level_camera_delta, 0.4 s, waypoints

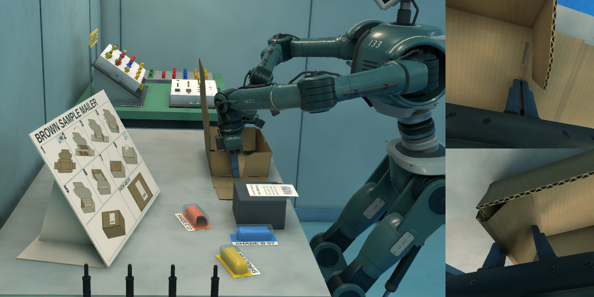R 57 547 1875, -36 93 -3, 5 -1 -100, 41. L 60 582 1643, 14 99 2, 9 0 -100, 2. Base. Camera 1398, 1 30 95, 100 -4 0

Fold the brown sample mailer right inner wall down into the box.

R489512506502496501479 L502515499501500498498 B500500500
